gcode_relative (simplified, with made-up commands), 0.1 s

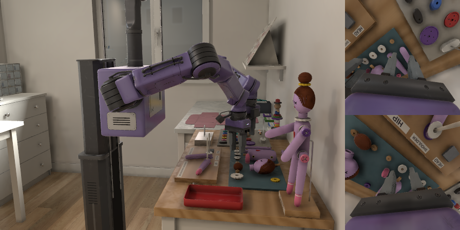R 450 54 57, 1 0 -100, -77 64 0, 37. L 494 200 87, 0 0 -100, 70 71 0, 32. Base. Camera 451 -1228 438, -20 96 -19, 98 20 -2

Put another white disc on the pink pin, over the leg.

T1 G91 G1 X0.1 Y0.1 Z-4.2
